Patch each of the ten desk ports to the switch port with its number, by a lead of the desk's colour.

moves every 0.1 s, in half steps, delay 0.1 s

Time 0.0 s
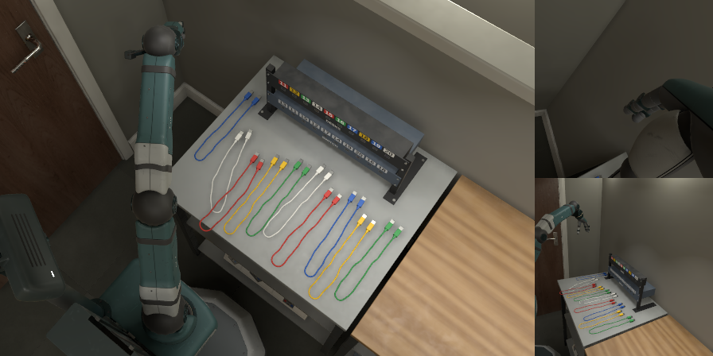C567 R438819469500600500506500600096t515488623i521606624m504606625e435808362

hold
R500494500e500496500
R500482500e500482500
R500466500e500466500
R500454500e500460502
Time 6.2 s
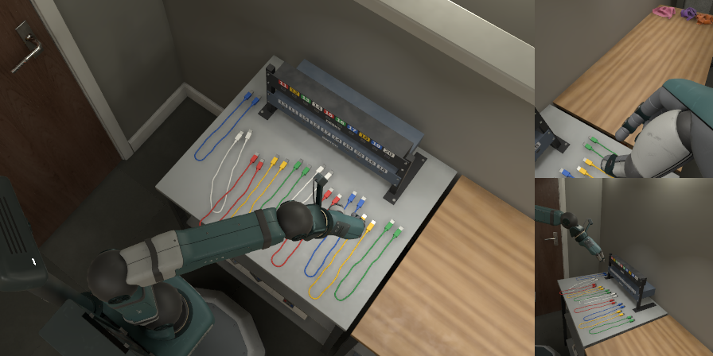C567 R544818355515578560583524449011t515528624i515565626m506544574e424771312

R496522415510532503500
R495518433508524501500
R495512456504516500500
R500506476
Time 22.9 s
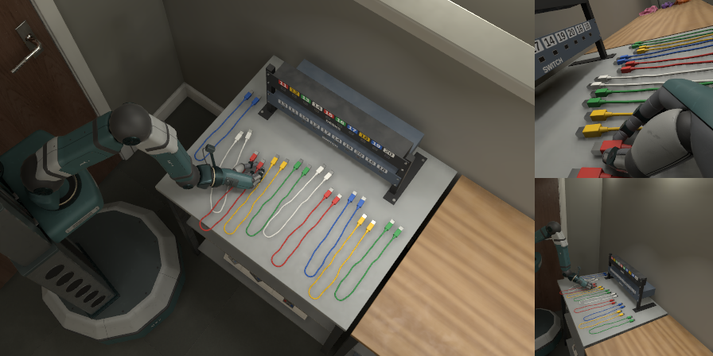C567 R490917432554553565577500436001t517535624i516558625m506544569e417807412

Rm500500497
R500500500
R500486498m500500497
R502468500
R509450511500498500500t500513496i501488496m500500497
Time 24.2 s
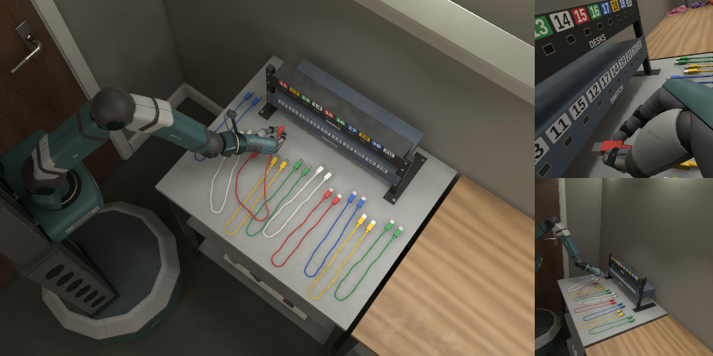C567 R507895453547553571583501445002t516535624i516559626m506545563e409797417

R524500526t501509497i501491497
R513500513t500508498i501492498
R504500504500500500500i501492497
hold
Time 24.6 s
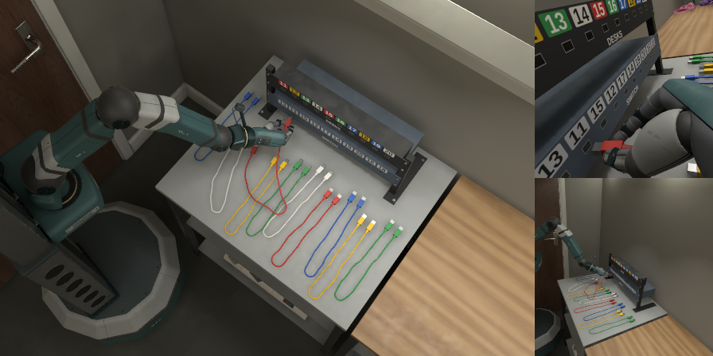C567 R512895458545553572584501446002t516535624i516559626m506545563e411800419

Rt501509497
hold
hold
hold
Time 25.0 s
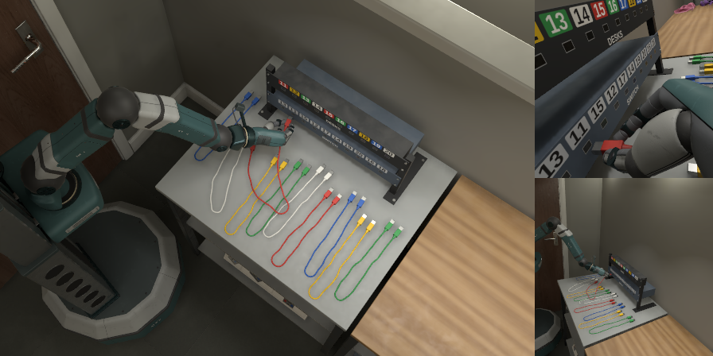C567 R512895458545553572584501446002t516535624i516559625m506545563e411800419

hold
hold
hold
hold
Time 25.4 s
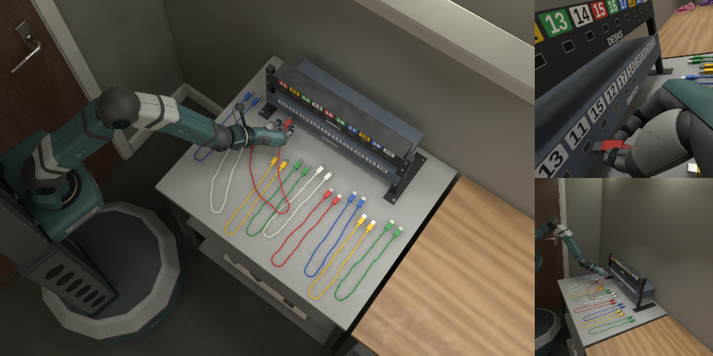C567 R512895458545553572584501446002t516535624i516559625m506545563e411800419

hold
hold
R504500504
R505500508500500502500
R507500509
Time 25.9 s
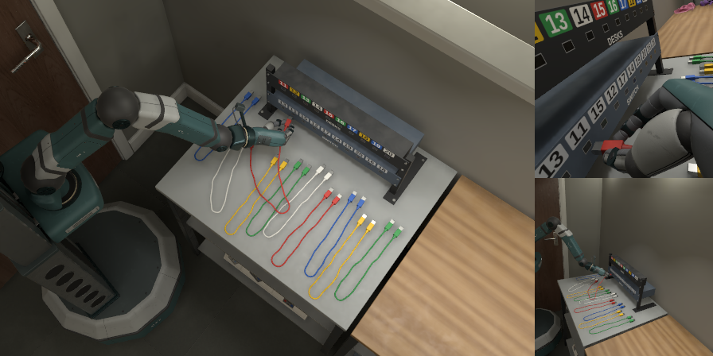C567 R512895458545553572584501446002t516535624i516559625m506545563e411801419

R505498508500500500500
R506498504
R506500500
R506500500
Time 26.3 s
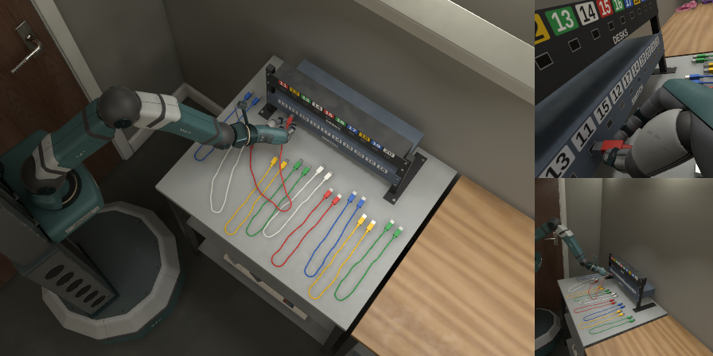C567 R513895459544553572585502447002t516535624i516559625m506545563e411801420

R504500504500500500500
R504500506
R504500506
R504500504500500500500i502491497
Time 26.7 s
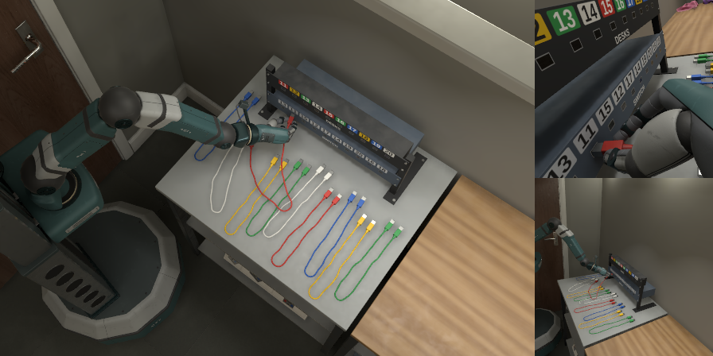C567 R514895460544553572585502447002t515535624i516559625m506545563e412802420

Rt502511497i502489497
Rt502513496i502487496
Rt503514495i502485495
Rt503516495i503483494
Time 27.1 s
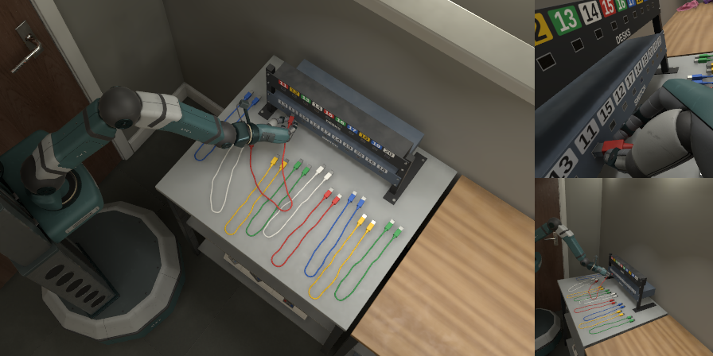C567 R514895460544553572585502447002t515536624i516560626m506545563e412802420

Rt504521492i504478491
R502500504t506532484i507467482m500500501
R502500506t506537480i507463478
R499498508500498500500i508463478
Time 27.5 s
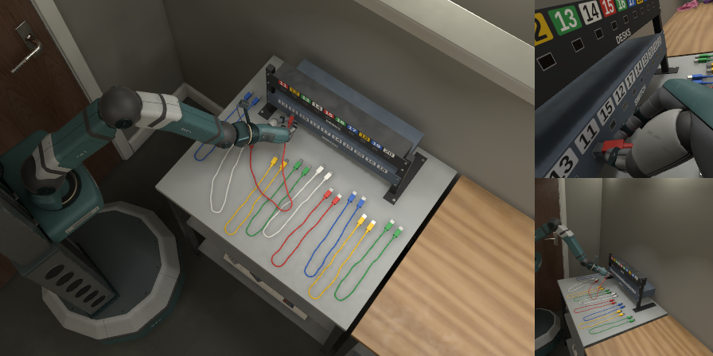C567 R514895461544553572585502447000t515537624i516559625m506545563e412802420

R497500512m500500499
R495500516
R493500517500498500500
R496500520500496500500
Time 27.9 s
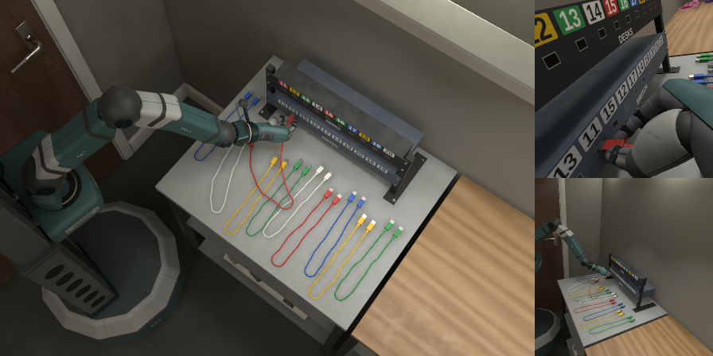C567 R514895461543553573585502448000t516537624i516559625m506545563e411802421

R500500524
R506502529
R509502535500496500500
hold
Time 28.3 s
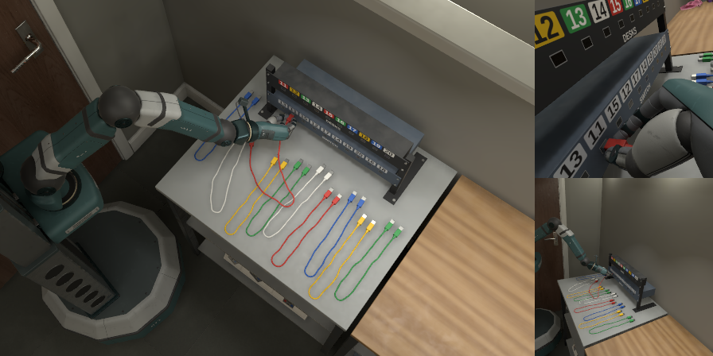C567 R514895463543553573586502448000t515538623i516560625m506545563e411802421

R504502526
hold
hold
R500502506500500498500t503519492i504478491
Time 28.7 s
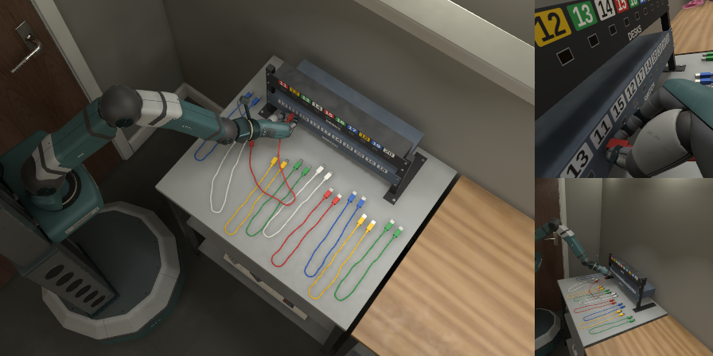C567 R514895464542554573586502449000t514538623i515560626m506545562e412802422

R499502492500502498500t501500500i500499500
R499502490t500498500i500502500
R496500494t499497500i499504500
R495494490t499494500i500506500m500500502
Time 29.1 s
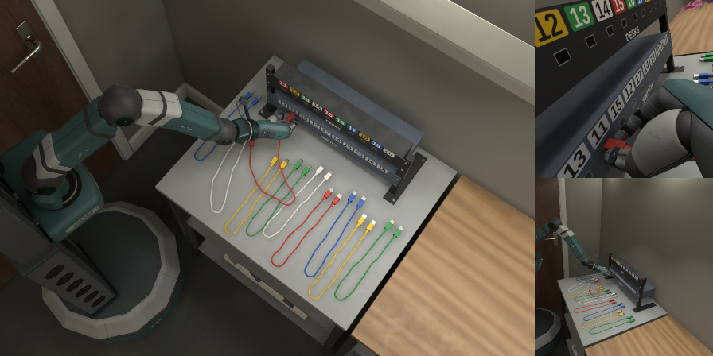C567 R514895463543553573586502448004t515535624i515562626m506545562e412802421

R491486483500502500500t500493500i500505500m500497504
R484480477i500501500m500500505
R474478474496502502500t501498501m500500504
R452488470488498505500m500502505
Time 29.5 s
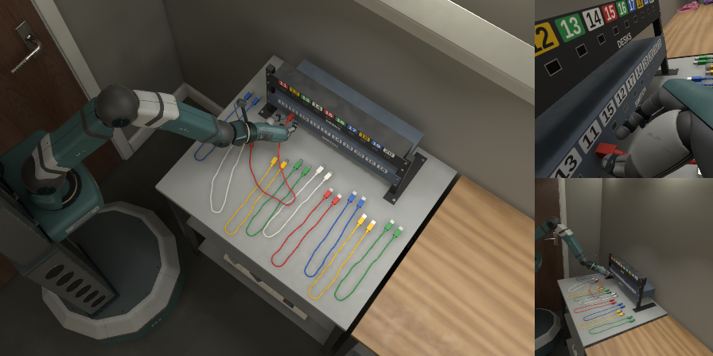C567 R512893460544553572585501447012t515528624i515567626m506543566e410799420

R432502469479494508500m500500506
R422520472475490510500
R424534476473486512500m500499503
R429552485471484514500
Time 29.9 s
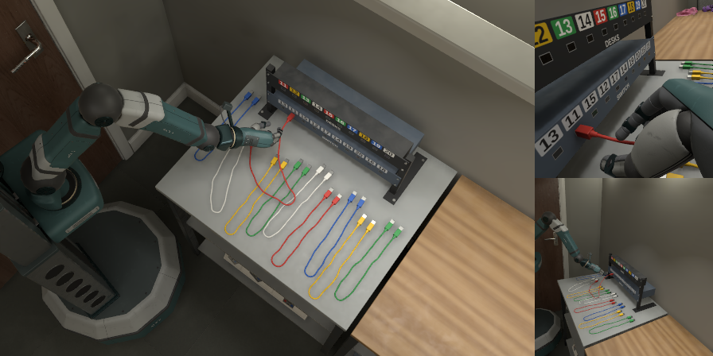C567 R497894452537566565587499451012t515528625i515566626m507544573e401791416

R437560489473484514500
R448554492479486512500
R460542495483488509500
R468528496488490505500
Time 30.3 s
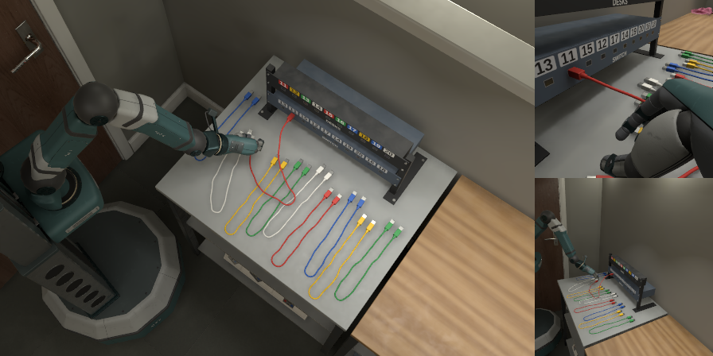C567 R485905450525578557592499460011t515528625i515566626m507543574e401790416

R476518494492494505500
R486508497
hold
R500502500
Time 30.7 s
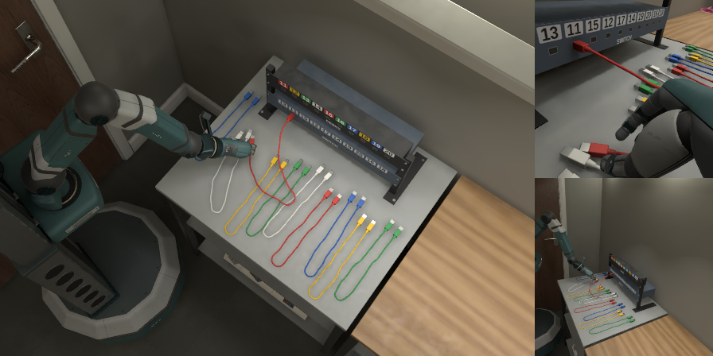C567 R480909448520583553594500465011t515528625i515566626m507543574e401791417

hold
hold
R510506497
R518516495498500500500
